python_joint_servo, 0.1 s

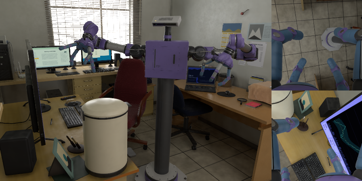R joints 21 100 113 -120 89 -66, 568 -538 547, 60 -12 -79, -40 -90 -16, 108, tips 0 -70 179, 145 0 158, 0 57 179, -145 0 158. L joints 19 90 124 -93 101 -96, 431 318 454, 12 -44 -89, -22 -89 41, 107, tips 0 69 179, 58 0 179, 0 -58 179, -58 0 179. Camera 1825 105 774, -94 -19 -29, -20 98 1
right.servo_j([0.374, 1.745, 1.966, -2.093, 1.553, -1.155])
right.gripper.move(0.108)
right.move_thumb(0.000, -0.070, 0.179)
right.move_index(0.145, 0.000, 0.158)
right.move_middle(0.000, 0.057, 0.179)
right.move_ring(-0.145, 0.000, 0.158)
left.servo_j([0.332, 1.579, 2.167, -1.628, 1.769, -1.667])
left.gripper.move(0.107)
left.move_thumb(0.000, 0.069, 0.179)
left.move_index(0.058, 0.000, 0.179)
left.move_middle(0.000, -0.058, 0.179)
left.move_ring(-0.058, 0.000, 0.179)

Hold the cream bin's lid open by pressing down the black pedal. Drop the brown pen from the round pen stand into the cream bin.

right.servo_j([0.347, 1.668, 1.935, -2.123, 1.532, -1.221])
right.gripper.move(0.087)
right.move_thumb(0.000, -0.058, 0.179)
right.move_index(0.146, 0.000, 0.158)
right.move_middle(0.000, 0.044, 0.179)
right.move_ring(-0.146, 0.000, 0.158)
left.servo_j([0.331, 1.395, 2.146, -1.759, 1.816, -1.691])
left.gripper.move(0.090)
left.move_thumb(0.000, 0.057, 0.179)
left.move_index(0.052, 0.000, 0.179)
left.move_middle(0.000, -0.052, 0.179)
left.move_ring(-0.052, 0.000, 0.179)
